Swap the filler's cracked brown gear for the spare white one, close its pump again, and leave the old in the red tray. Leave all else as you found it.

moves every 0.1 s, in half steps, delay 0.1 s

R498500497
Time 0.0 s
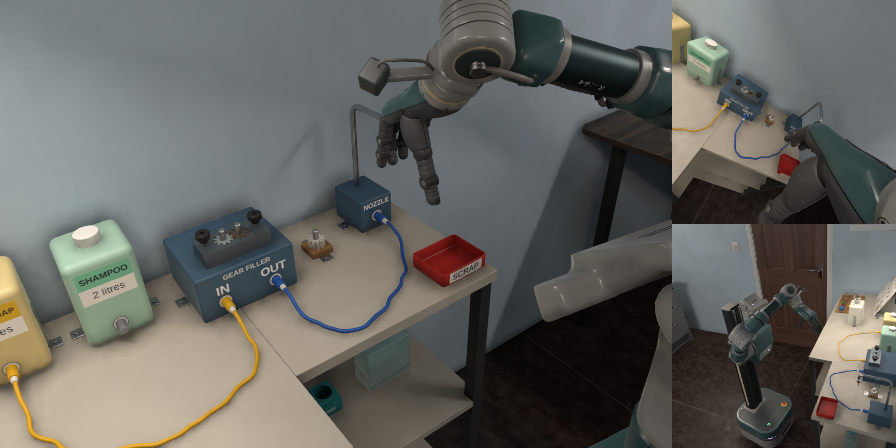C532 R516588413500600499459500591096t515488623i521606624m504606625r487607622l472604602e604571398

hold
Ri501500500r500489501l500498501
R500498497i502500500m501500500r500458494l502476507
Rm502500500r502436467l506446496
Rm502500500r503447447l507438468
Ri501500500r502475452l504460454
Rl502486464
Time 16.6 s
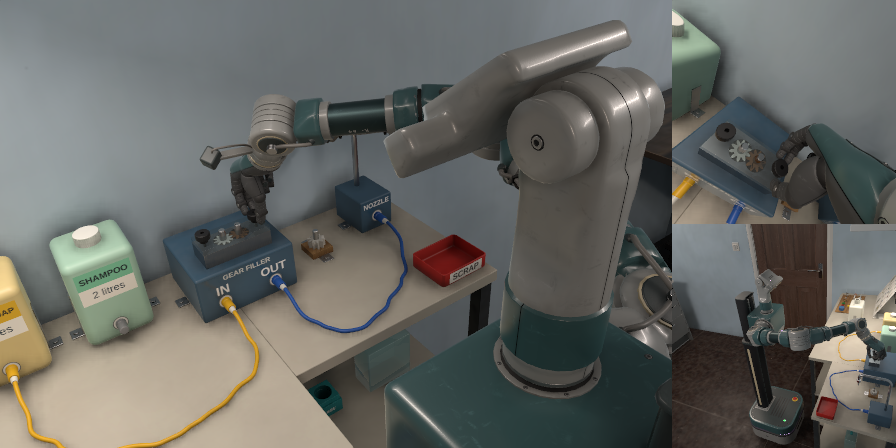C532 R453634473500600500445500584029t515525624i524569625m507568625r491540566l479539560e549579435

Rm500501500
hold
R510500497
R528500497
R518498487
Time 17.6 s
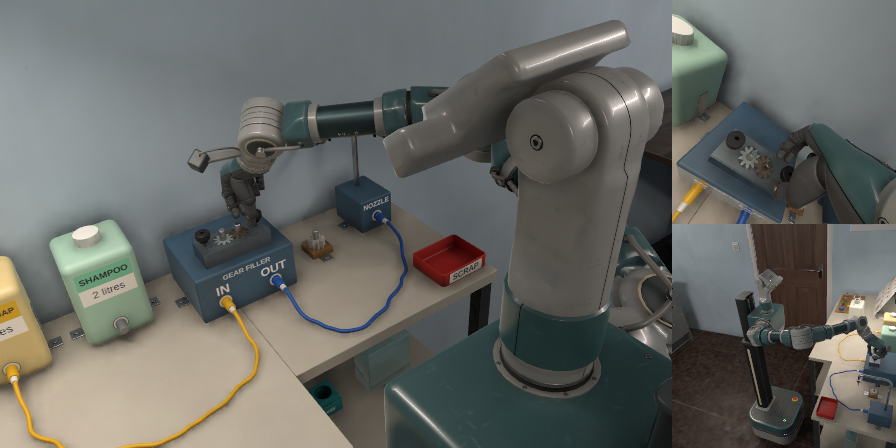C532 R449633471500600500445500584029t515525624i523568625m507570625r491540566l479539560e546579434

R553500525i500501500e546496511
R550498493
R511498464
R466498451
R445500466
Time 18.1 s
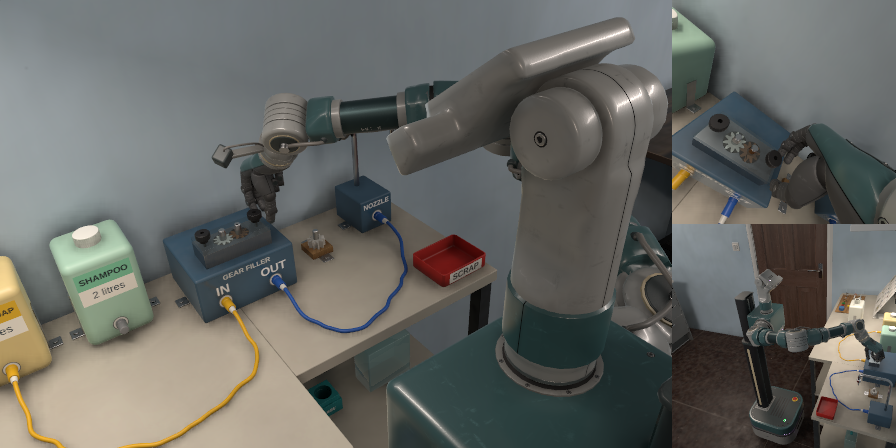C532 R457634473500600500446500584032t515525624i523574626m506568625r491540566l479539560e553578436

R450500497i500493499
R483498525
R530498540i501500500m500499500
R553500525i500501500
R550498493
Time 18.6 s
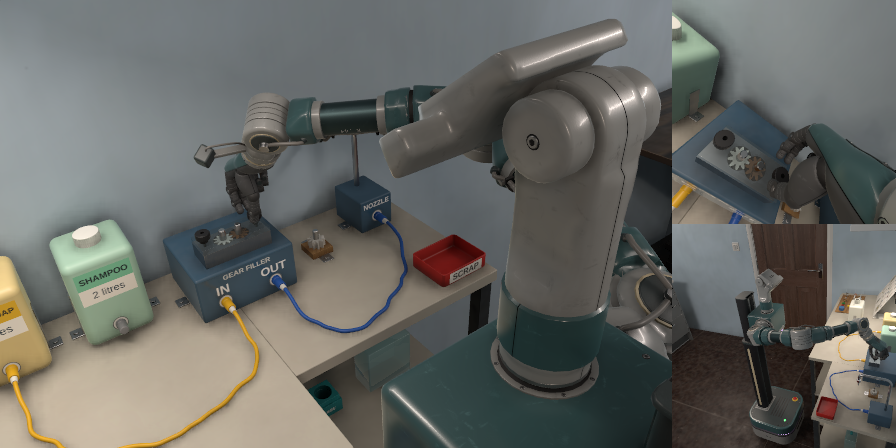C532 R452634475500600500445500584032t518522625i524568625m506569625r491540566l479539560e547580435

R511498464
R466498451
R443500467i500496500
R450500497i501492499
R485500523i500497500
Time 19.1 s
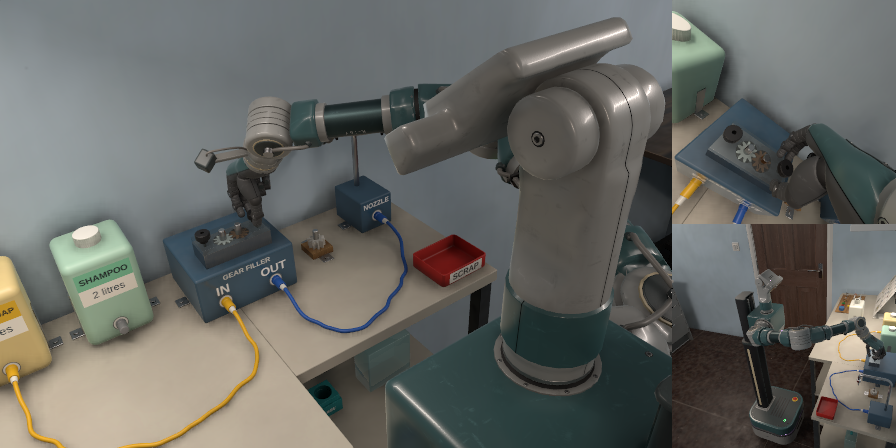C532 R450634470500600500445500584031t515525624i523570626m506571626r491540566l479539560e548578435

R531498542i501500500
R553498525i500501500
R547498493
R511500464
R466500451e472488489
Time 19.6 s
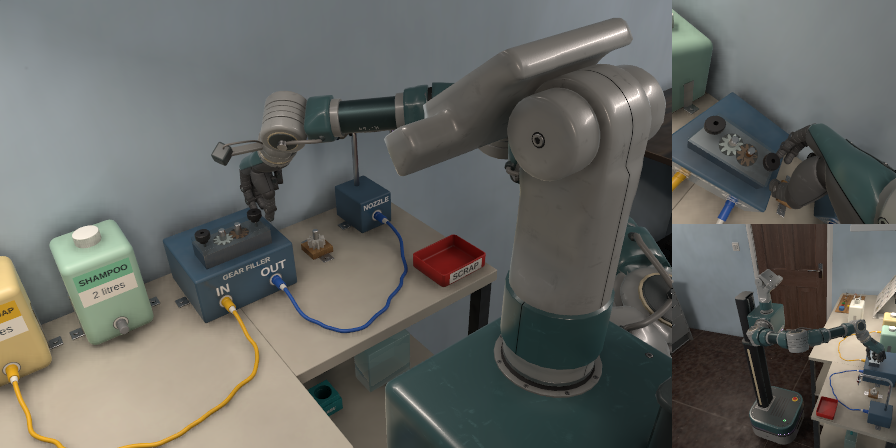C532 R458633474500600500445500584030t515524624i524570625m506569625r491540566l479539560e553579436

R444500464
R450498497i500493499
R485498526
R531498542i500499500
R552500524
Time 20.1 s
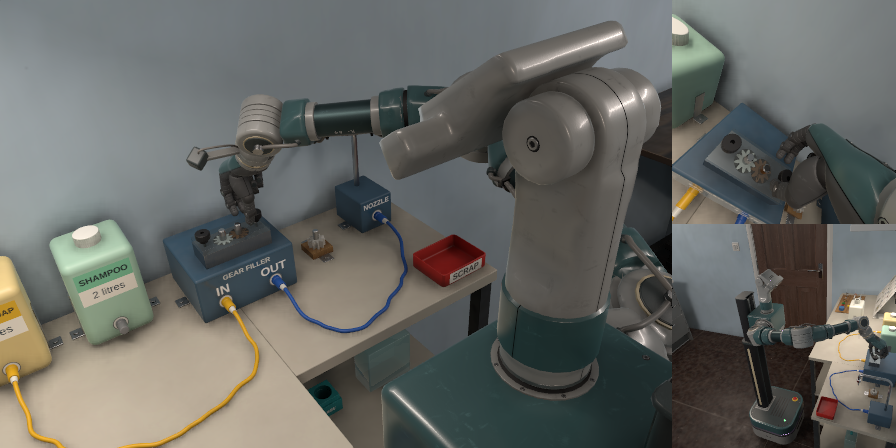C532 R449633474500600500445500584029t516524624i524568625m506569625r491540566l479539560e545579434

R548500492i500501500
R511500464
R467498452
R445498466i500496500
R450500497i500492499
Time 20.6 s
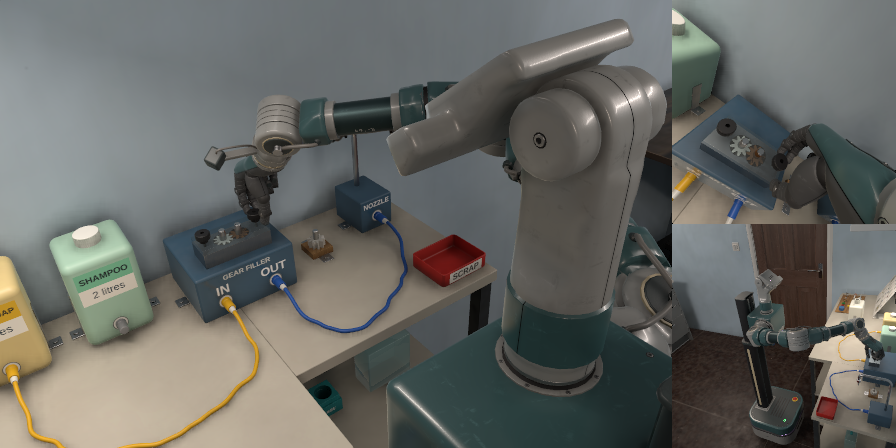C532 R454633471500600500446500584033t515525624i524573626m506573626r491540566l479539560e551578435

R483500525i500497500
R531498542i500499500
R553498525i500501500
R547498493
R510500463
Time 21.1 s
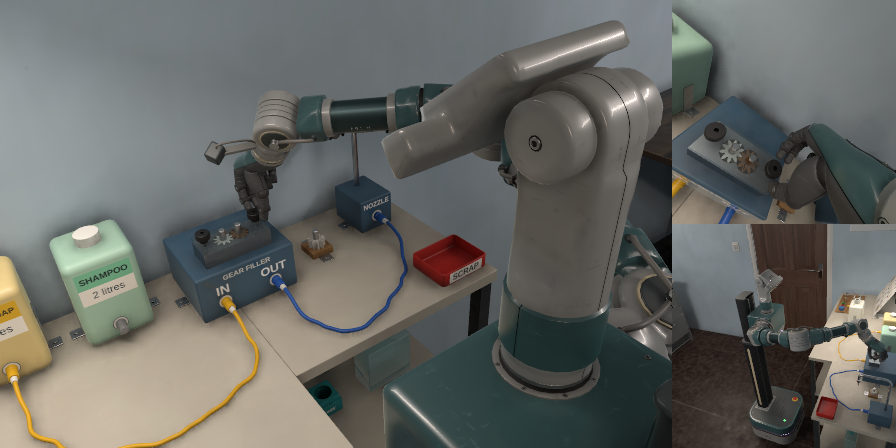C532 R456633476500600500445500584030t516524624i524568625m506569625r491540566l479539560e550580436

R466498451
R445498466
R450500497i500493499
R483500525
R531500542i500499500
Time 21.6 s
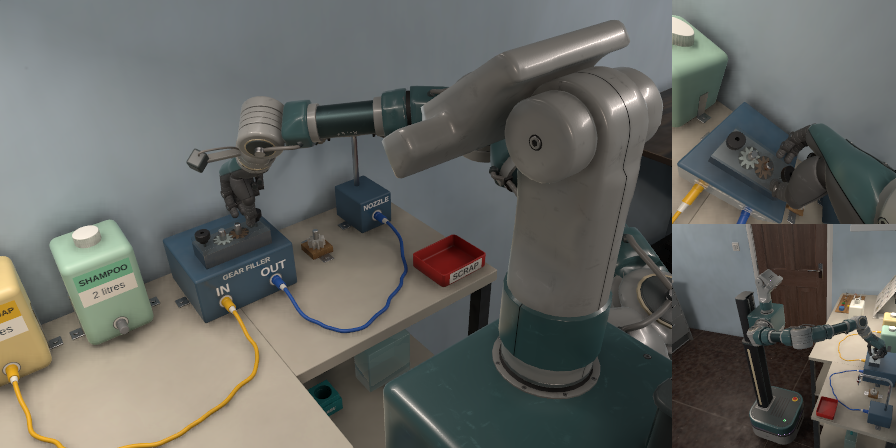C532 R448633471500600500445500584029t515525624i524569625m506569625r491540566l479539560e546579434

R553498525
R548498492i500501500e545488507
R511498464
R466498451
R455500466i500496500
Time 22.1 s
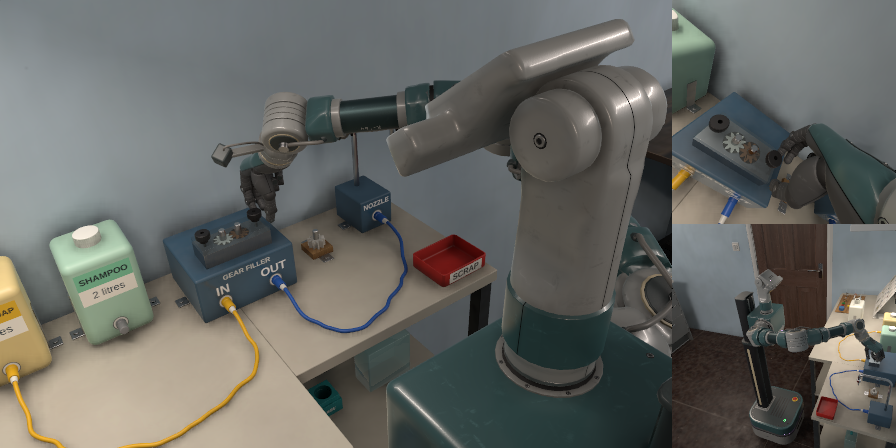C532 R457633473500600500446500584032t515525624i524575626m506569625r491540566l479539560e553578436

R479500498i500492499
R505500516500522500500i500497500
R511498514500566500500i500499500m500496499
R501496502501574502500i500501500
R495498496503542500500m500499500
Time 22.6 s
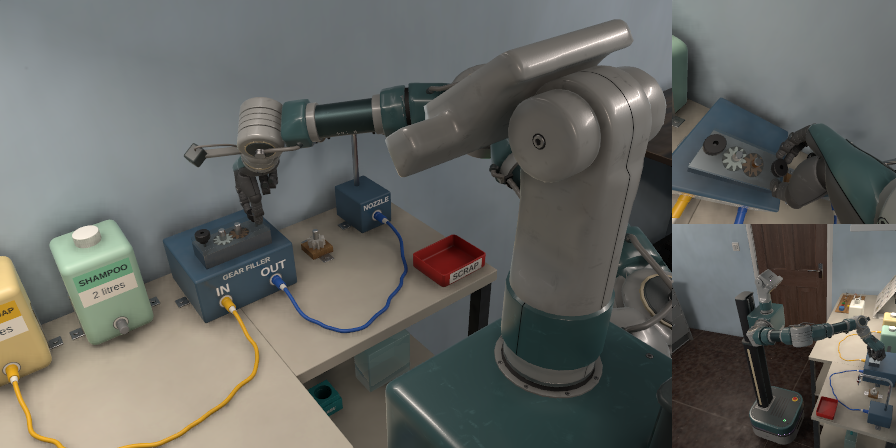C532 R453633473500600500472500596028t515525624i524568625m506569625r491540566l479539560e545577433

R499500498m500501500
Rm500501500
hold
Rt500505500i500495500m500495500
Rm500495500
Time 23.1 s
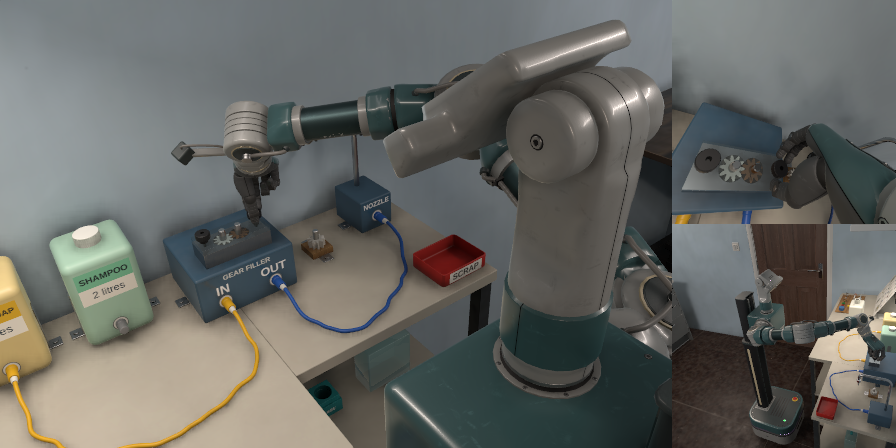C532 R453633473500600500482500598029t515525624i524569625m506569625r491540566l479539560e540576431

Ri500495500m500495500
Rt500504500i500495500m500499500
Rt500504499i499498499m500498499
Rt501512496i499495498m500494497r499501498l500500498
Rt501517494i498493497m500491496r500500497
Rt501513496i499494498m500494498l501500497
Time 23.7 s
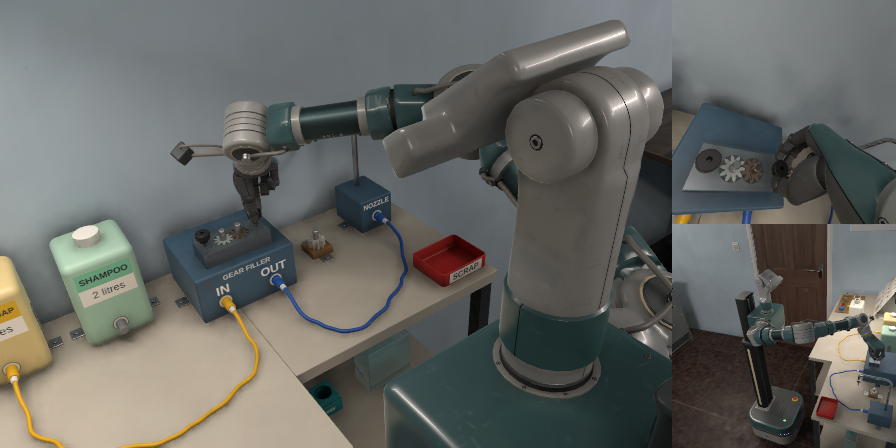C532 R453633473500600501482499598020t515529624i524564625m506565625r490540566l479539560e540576431

R500496497i499493498m499493498r500500497
R500494497r500500497l501501497
R500494497t501513496i499492498
Rr500500497l500500498
Rr500500497l500500498
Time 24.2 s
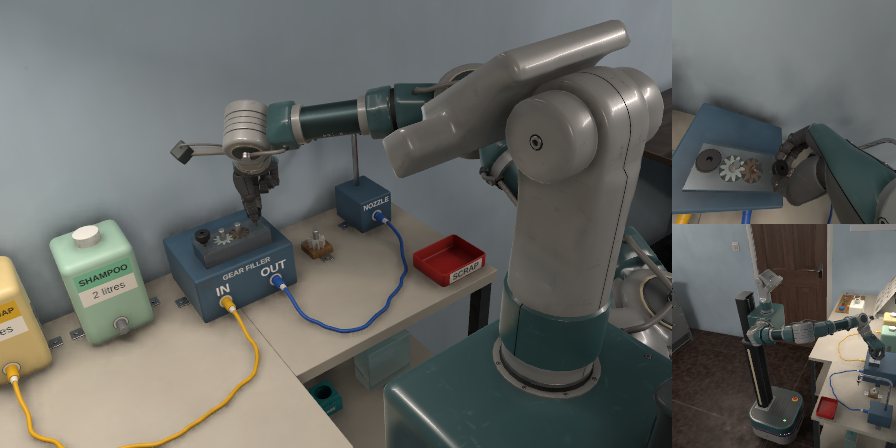C532 R453633473500600501482499598018t516531624i524564625m506564625r490540561l479540555e540576431

Rt500514496m500493497l500500498
Rr500501498l500501498
Rt500515496m500492497l500501498
Rr499501499
Rt501516495i498492497r499501499
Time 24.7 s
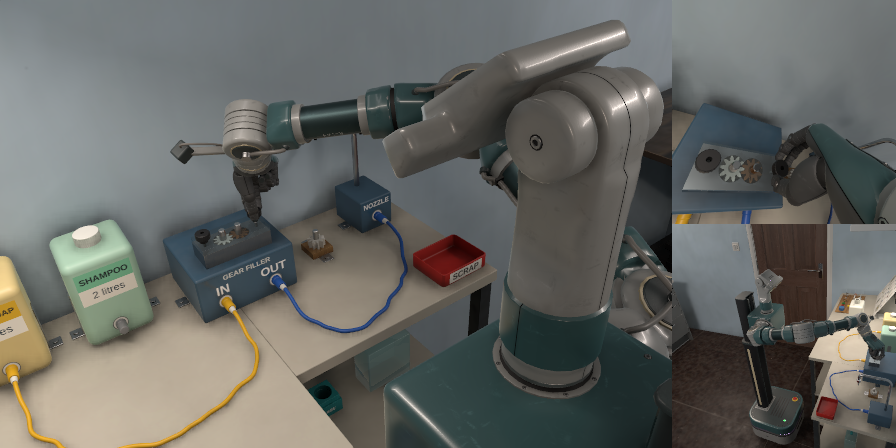C532 R453633473500600501482499598018t515530624i524563625m506564625r491541558l479541552e540576431

Rl500501499
R499494496t501517495i498491498r500501499
R499490496i499491498m500492497r500501499
R499482496r500502499
R499476498t501518494m500491497
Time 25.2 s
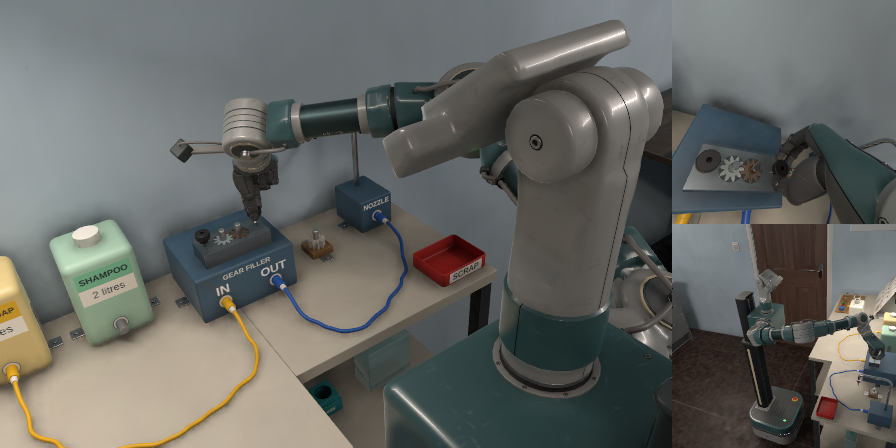C532 R453632473500600501482499598018t515531624i523564625m506564625r490542556l478542551e540576431

R502478489500498500500
R507486472498494501500
R514490452500488500500
R519492431500484500500
R521504415500478500500
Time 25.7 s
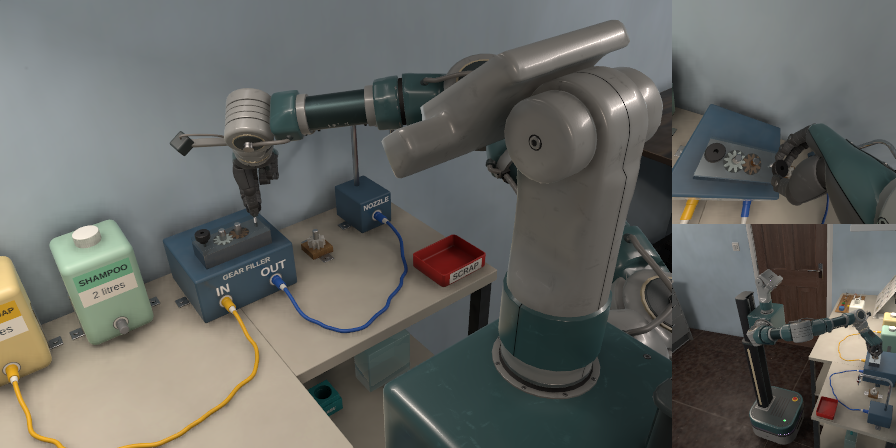C532 R454627468500600500478500597018t515531624i524563625m506564625r490543556l478542551e544573431

R524526411499474498500e539490506
R521554420499472498500
R517582435499474498500
R514598448497474500500
R513598453498474501500
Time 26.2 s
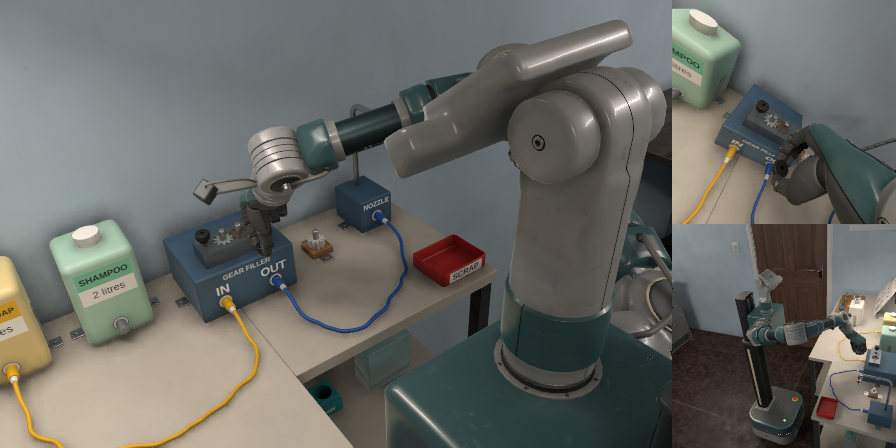C532 R460638447500600501456500590018t515531624i524563625m506564625r490543556l478542551e553572433

R512588456500478500500
R510574460500482500500
R506556468500484500500
R505542476500488500500e499518506
R504534485500492500500e497512502
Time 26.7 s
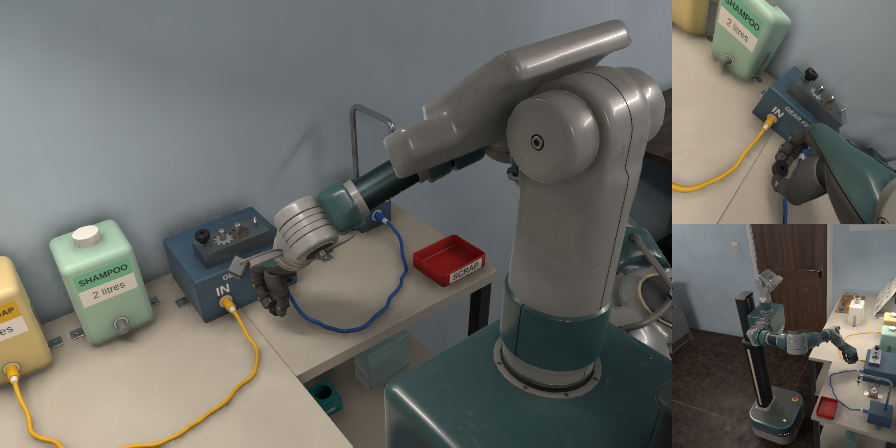C532 R463659437500600500440500580018t515531624i524563625m506564625r490543556l478542551e555582437

R501532492
R500528497t500517494i498490497m500491496
R499520498
R500512497
R500506497
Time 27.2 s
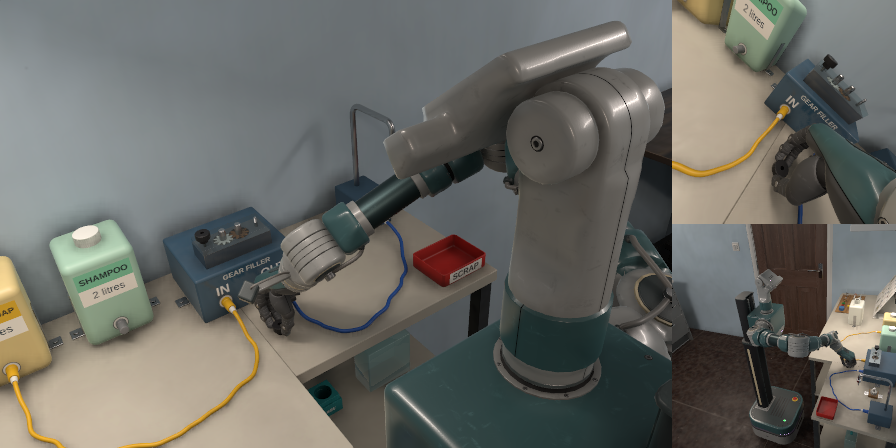C532 R463667436500600500437500577018t515531624i524563625m506564625r490543556l478542551e553586438

hold
hold
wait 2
R499500498500500500500
hold
hold
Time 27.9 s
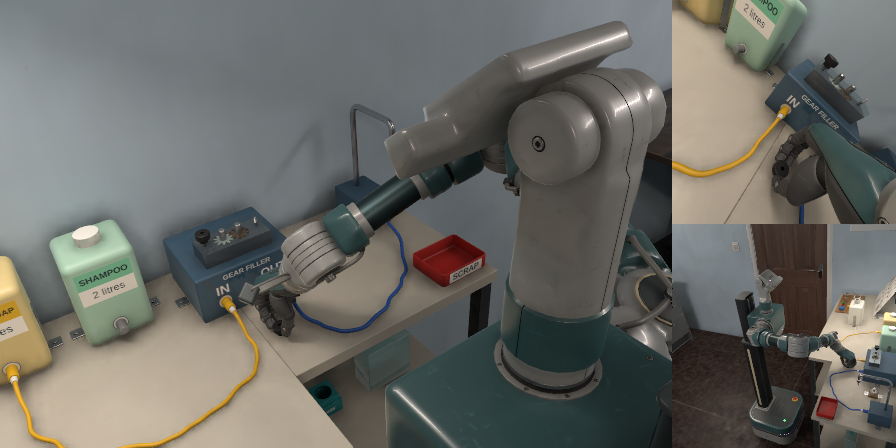C532 R463668436499600500437499577018t514530624i523563625m506563625r490543556l478542551e553586438

R500500497
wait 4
R500502497500502500500t501513496i499494498m500495498
R502504496499504498500t500504499i500498499m500498499
Rt500499500i500501500m500501500
R500504497t500498500i500501500m500501500
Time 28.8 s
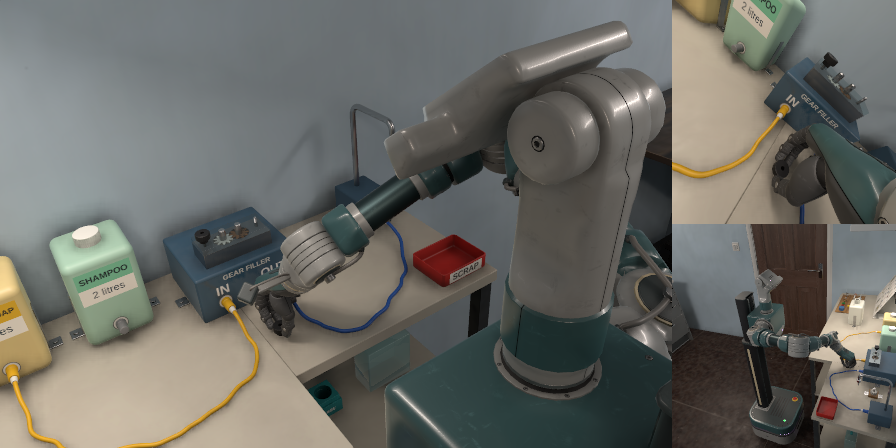C532 R464668435500600500438500579019t514530624i524563625m506564625r490543556l478542551e553586438

Rt500498500i500502500m500502500
Rt500498500i500503500m500502500
R499492498t500496500i500504500m500504500
R499482498t500497500i500504500r500499502l500499501
R500470497r500498504l500498504
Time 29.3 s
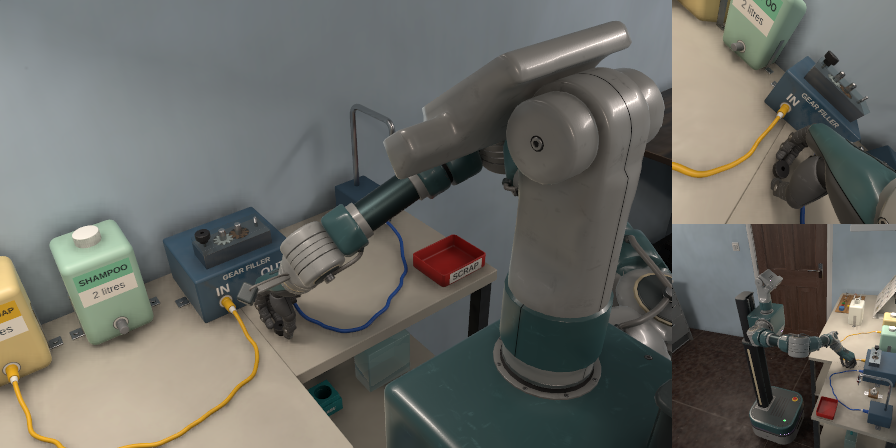C532 R464667435500600499438501579027t514525624i524567625m506568625r490543556l478542551e553586438

R499460498t501499500i500502500r500497505l501497504
R491454504503506500500r500499506l501499505
R483452510502512499500m500501500
R472438516500520500500r500500504l500500503
R465420523500528500500
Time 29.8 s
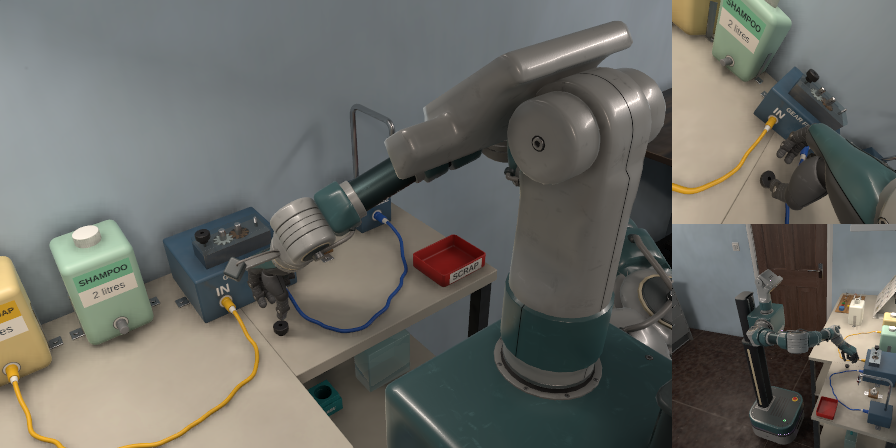C532 R461656437500600500443500582031t515524624i524570625m506569625r490541563l479540557e553581437

R463412525500534500500r500500502l500500502
R462410526500534500500
R460412527503534500500r500500501
R457418529502534499500
R446442538500534500500
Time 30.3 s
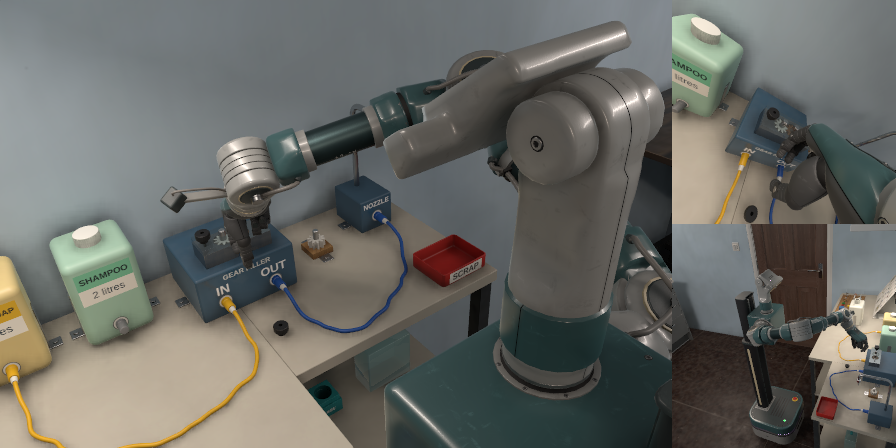C532 R451633445500600500470500595031t515524624i524570625m506570625r490541566l478539559e543572431

R434470546501534502500
R434490546503530500500
R441496541503524500500
R454498532503520500500
R466502525503514500500e443542473
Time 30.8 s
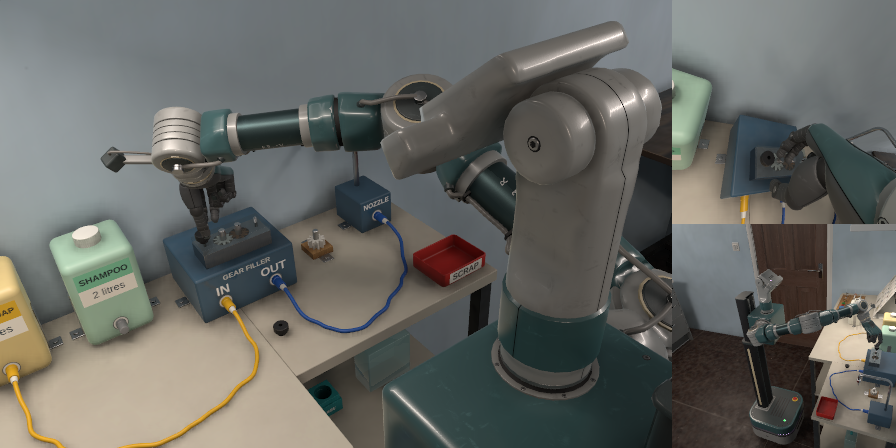C532 R435627456500600499497501600031t515524624i524570625m506570625r490540566l478540559e522575421

R482516513501508502500e467542492
R495530504e492540509
R502530499e497532512
R503524498502500499500e500526507
R502512496
